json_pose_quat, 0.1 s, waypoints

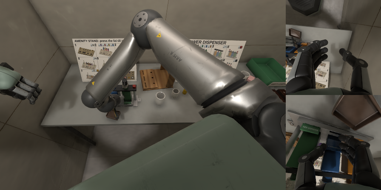R 531 -39 72, 55 -19 -81, 8 98 -18, 33, tips 0 -27 145, 23 23 146, 0 23 146, -23 28 148. L 555 285 283, 1 0 -100, 40 92 0, 30, tips 0 25 145, 23 -23 147, 0 -23 147, -23 -23 147. Base. Head -26 55. Camera 120 -28 667, 52 -25 -82, -43 -90 0
{"right": {"position": [0.531, -0.039, 0.072], "rotation": [0.290, 0.013, 0.952, -0.098], "gripper": 0.033, "thumb": [0.000, -0.027, 0.145], "index": [0.023, 0.023, 0.146], "middle": [0.000, 0.023, 0.146], "ring": [-0.023, 0.028, 0.148]}, "left": {"position": [0.555, 0.285, 0.283], "rotation": [0.003, 0.205, 0.979, 0.002], "gripper": 0.030, "thumb": [0.000, 0.025, 0.145], "index": [0.023, -0.023, 0.147], "middle": [0.000, -0.023, 0.147], "ring": [-0.023, -0.023, 0.147]}, "base": [0.000, 0.000, 0.000], "head": [-0.446, 0.959]}

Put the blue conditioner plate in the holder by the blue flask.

{"right": {"position": [0.524, -0.037, 0.068], "rotation": [0.210, 0.012, 0.976, -0.063], "gripper": 0.030, "thumb": [0.000, -0.024, 0.145], "index": [0.023, 0.023, 0.147], "middle": [0.000, 0.023, 0.147], "ring": [-0.023, 0.022, 0.147]}, "left": {"position": [0.556, 0.283, 0.283], "rotation": [0.004, 0.204, 0.979, -0.001], "gripper": 0.031}, "head": [-0.438, 0.959]}
